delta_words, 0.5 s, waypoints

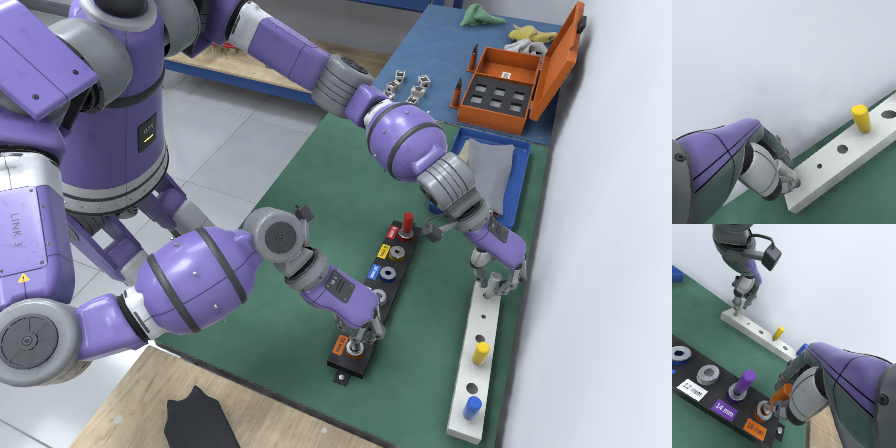R 29 645 378, 6 100 -3, 92 -7 -39, 12, tips 15 34 124, 24 60 125, 6 61 124, -10 43 55. L 273 667 481, 6 100 -3, -92 7 39, 12, tips 15 -34 124, 24 -60 124, 6 -62 125, -10 -42 56. Base. Camera 731, 0 73 68, 100 0 0

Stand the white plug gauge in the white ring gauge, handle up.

R right 0 close 12t502512496i499493498m500496498r500500500 L up 14 tipaway 0 close 12t500489497i499504498m500508497r500500500 B500500500
